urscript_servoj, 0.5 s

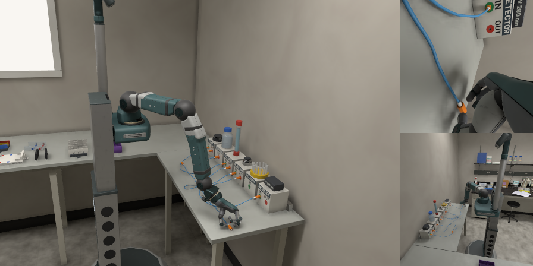R joints 54 80 85 -38 -55, 413 -523 10, -15 -63 -76, 97 -23 0, 16, tips 17 25 107, 17 68 108, 6 44 74. Torso joints 859. Camera -189 -1581 897, 35 87 -34, 93 -36 4
servoj([0.9473, 1.4022, 1.4888, -0.6660, -0.9554])
rq_move(214)
set_thumb([0.017, 0.025, 0.107])
set_index([0.017, 0.068, 0.108])
set_middle([0.006, 0.044, 0.074])
set_torso([0.859])

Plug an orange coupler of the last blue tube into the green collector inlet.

servoj([0.9481, 1.4335, 1.4553, -0.6631, -0.9558])
rq_move(227)
set_thumb([0.018, 0.031, 0.107])
set_index([0.018, 0.063, 0.108])
set_middle([0.006, 0.044, 0.075])
